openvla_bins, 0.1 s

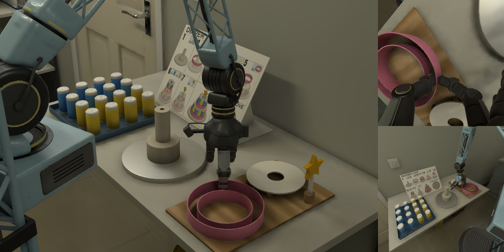R 89 142 1409, 1 95 30, 1 -30 95, 0, tips 0 -18 177, 30 125 157, 0 2 172, -30 125 157. Base. Camera 839, 0 -88 -47

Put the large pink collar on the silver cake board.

127 121 124 128 128 128 0 128 131 126 128 128 128 128 128 128 128 128 128 128 128 128
